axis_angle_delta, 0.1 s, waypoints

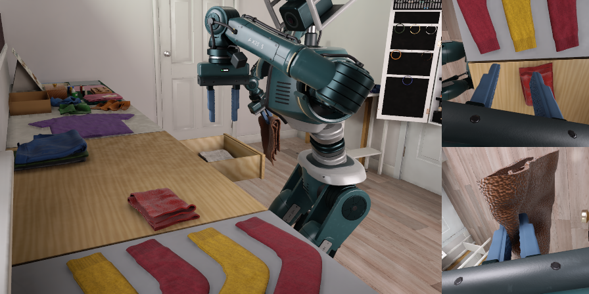R -13 -534 893, -49 -12 -86, 84 20 -51, 11. L 360 327 1125, -1 2 -100, 100 0 -1, 41. Base. Camera 519 1219 1337, -16 -94 -30, -99 17 1

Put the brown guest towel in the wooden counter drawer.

right position: 0.0 0.0 0.0; rotation: -0.69 0.64 0.34 0.7; gripper: 0.8
base: 0.0 0.0 0.0
